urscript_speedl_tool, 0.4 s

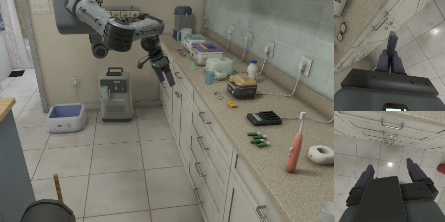R 5 462 1263, 37 93 7, 48 -12 -87, 94. L -80 452 1931, 31 93 19, -59 35 -73, 16. Base. Camera 1435, 1 44 90, 100 -1 0

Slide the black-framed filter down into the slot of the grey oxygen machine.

speedl(in_tool([0.000, 0.000, 0.000, 0.00, 0.00, 0.00]), a=5) # right
rq_move(0) # right
speedl(in_tool([0.000, 0.000, 0.000, 0.00, 0.00, 0.00]), a=5) # left
rq_move(255) # left
set_base([0.000, 0.289, 0.005])
